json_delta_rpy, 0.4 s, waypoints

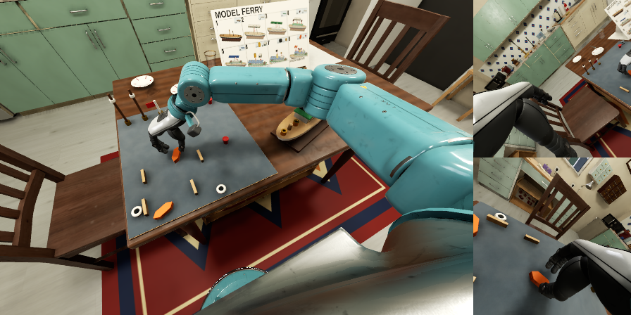R 568 3 50, 0 0 -100, 45 89 0, 30, tips 15 24 125, 24 70 126, 7 70 125. L 417 380 400, 0 0 -100, -100 0 0, 96, tips 15 12 123, 21 -106 124, 4 -106 125. Base. Head -26 54. Camera 202 -32 440, 52 -25 -81, -43 -90 0

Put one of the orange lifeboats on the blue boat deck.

{"right": {"position": {"x": -1.2, "y": 0.5, "z": -15.4}, "rotation": {"roll": 0.0, "pitch": 0.0, "yaw": 1.0}, "thumb": {"thumb_x": 0.1, "thumb_y": 1.9, "thumb_z": 0.0}, "index": {"index_x": 0.0, "index_y": -2.5, "index_z": 0.0}, "middle": {"middle_x": 0.0, "middle_y": -1.5, "middle_z": 0.0}}, "left": {"position": {"x": -0.1, "y": 0.0, "z": 0.1}}, "base": {"forward": 0.1, "left": 0.2, "turn_left": 0.0}, "head": {"pan": 0.1, "tilt": 0.0}}
